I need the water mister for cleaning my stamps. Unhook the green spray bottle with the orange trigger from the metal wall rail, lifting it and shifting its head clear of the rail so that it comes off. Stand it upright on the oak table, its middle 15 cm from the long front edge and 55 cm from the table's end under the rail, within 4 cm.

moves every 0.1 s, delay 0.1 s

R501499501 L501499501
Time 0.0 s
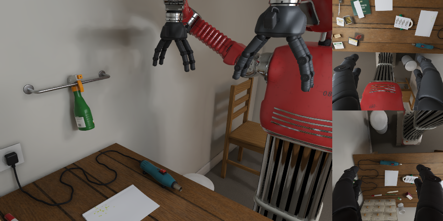C521 R509537474500600500577500436126t518426647i518574647m482574647r482426647e527501551 L561528386500600500423500563126t518574647i518426647m482426647r482574647e641485373

R499501500499503500500t500504500i500496500m500496500r500504500
R496506500499509499500t500507500i500493500m500493500r500507500
R491512500498516497500t500510500i500491500m500491500r500509500
R486517500497523496500t500510500i500490500m500490500r500510500
R482522501496530497500t500508500i500490500m500490500r500510500
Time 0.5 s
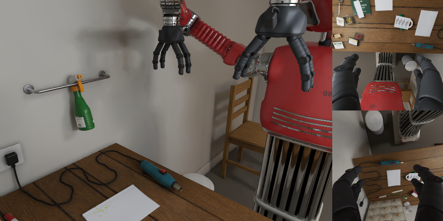C521 R506541474503600497566496425113t518436647i518565647m482565647r482435647e527503552 L562528386500600500423500563126t518574647i518426647m482426647r482574647e641484373

R479525502496535498500t500506500i500496500m500496500r500504500
R476526503495537499500t500504500i500496500m500496500r500504500
R474527504494538500500t500499501i500493501m500493501r500507501
R475526504493537501500t500513501i500472499m500472499r500528499e499526513
R475526503492537503500t500499499i500500499m500500499r500500499e505518515
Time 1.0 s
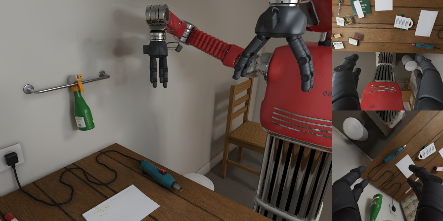C521 R493555475501599486506486401095t518443648i518553648m482553648r482447648e524514556 L562528386500600500423500563126t518574647i518426647m482426647r482574647e641485373

R476525503490536505500t500499499i500505499m500505499r500495499e515499517
R476524504487536506500i500513499m500513499r500487499e522487518 L501498500
R477523506485535506500e524484517
R478522506483533506500i500503500m500503500r500497500
R480520506481530505500 L500499501
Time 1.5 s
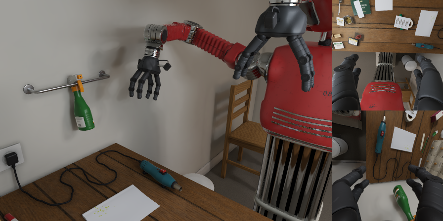C521 R480569477478593471448464423094t518444647i518554646m482554646r482446646e531515565 L562527386500600500423500563126t518574647i518426647m482426647r482574647e641484373

R481518506480527505500
R483517508479525504500
R484516510478523502500
R485515512476521500500
R484515514474520498500
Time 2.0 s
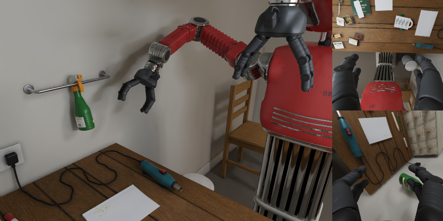C521 R469579480456577454425440472095t518444647i518555647m482555647r482445647e541511571 L561527386500600500423500563126t518574647i518426647m482426647r482574647e641485373

R484514517472519496500
R485512520470518493500
R488510518474514493500e507512509
R491506514482509495500e505515508
R493503510488506496500e507526512
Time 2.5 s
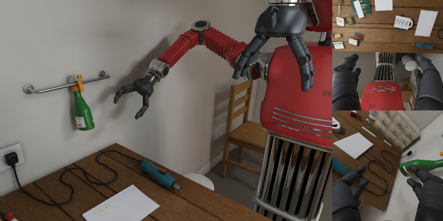C521 R462585488445555437419447525095t518444647i518555647m482555647r482445647e547515576 L561527386500600500423500563126t518574647i518426647m482426647r482574647e641484373

R493502509489505496500e509537515
R495502509489504495500e511541515
R495503509488504495500e512542513
R495503509488504495500e509539508
R494503509487504494500e509539506
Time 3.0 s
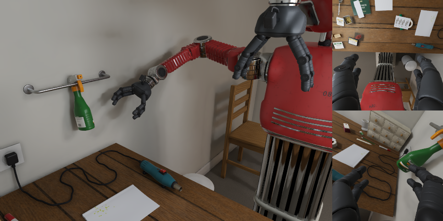C521 R458587493443545431418461542095t518444647i518555647m482555647r482445647e552533583 L562528386500600500423500563126t518574647i518426647m482426647r482574647e641485374

R493503511485505493500e511543506
R493503513483506492500
R493503514482506491500
R492504516479506489500
R491505517476506488500
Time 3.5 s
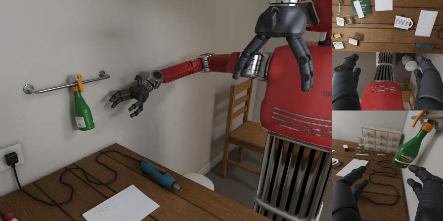C521 R455589499442532425419488558095t518444647i518555647m482555647r482445647e558555585 L561527386500600500423500563126t518574647i518426647m482426647r482574647e641484373

R493504516476505488500
R495502514480504490500
R497501511485503492500
R498500507490502495500
R499499504495501497500
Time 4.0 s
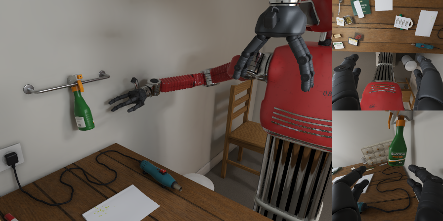C521 R451591506440515421425524562095t518444647i518555647m482555647r482445647e563575581 L561527386500600500423500563126t518574647i518426647m482426647r482574647e641484373

R500499502498500499500
hold
hold
hold
hold
